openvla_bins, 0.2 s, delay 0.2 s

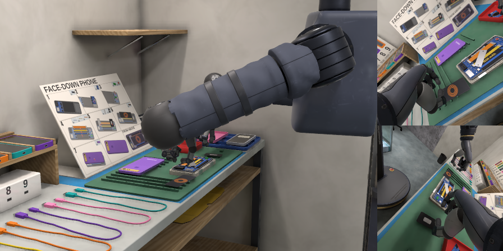R 65 66 1617, -1 98 19, -33 18 -93, 19, tips 17 23 107, 17 71 108, 6 43 74, -10 40 66, -21 39 59. L -29 107 1349, -3 97 22, 88 14 -46, 4, tips 17 -33 106, 18 -61 108, 7 -43 74, -10 -40 66, -22 -39 59. Base. Camera 1291, 0 -98 -20

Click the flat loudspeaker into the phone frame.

128 134 130 128 128 128 51 128 128 128 128 128 128 128 128 128 128 128 128 128 128 128 128 128 128 128 128 128 11 128 128 128 128 128 128 128 128 128 128 128 128 128 128 128 128 128 128
